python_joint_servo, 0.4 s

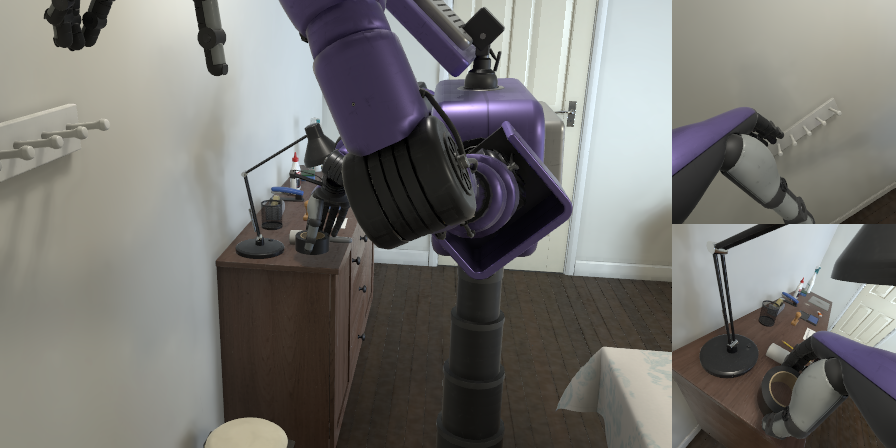R joints 92 74 -115 138 41 -101 157, 535 -573 71, 25 3 -97, 11 -99 0, 106, tips 27 16 218, 36 146 219, 6 150 219, -22 141 213, -48 144 191. L joints 140 74 -74 100 -83 104 -151, 539 603 774, 17 -7 -98, -98 4 -17, 168, tips 26 19 216, 37 -182 218, 7 -183 219, -22 -184 213, -49 -181 180. Torso joints 481. Camera 130 1539 841, 14 -94 -32, -99 -15 1
right.servo_j([1.610, 1.291, -2.012, 2.411, 0.722, -1.756, 2.742])
right.gripper.move(0.106)
right.move_thumb(0.027, 0.016, 0.218)
right.move_index(0.036, 0.146, 0.219)
right.move_middle(0.006, 0.150, 0.219)
right.move_ring(-0.022, 0.141, 0.213)
right.move_little(-0.048, 0.144, 0.191)
left.servo_j([2.444, 1.288, -1.283, 1.750, -1.443, 1.822, -2.642])
left.gripper.move(0.168)
left.move_thumb(0.026, 0.019, 0.216)
left.move_index(0.037, -0.182, 0.218)
left.move_middle(0.007, -0.183, 0.219)
left.move_ring(-0.022, -0.184, 0.213)
left.move_little(-0.049, -0.181, 0.180)
torso.move(0.481)

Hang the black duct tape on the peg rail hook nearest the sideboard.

right.servo_j([1.625, 1.301, -1.990, 2.424, 0.747, -1.776, 2.722])
right.gripper.move(0.091)
right.move_thumb(0.028, 0.043, 0.216)
right.move_index(0.036, 0.131, 0.218)
right.move_middle(0.007, 0.138, 0.218)
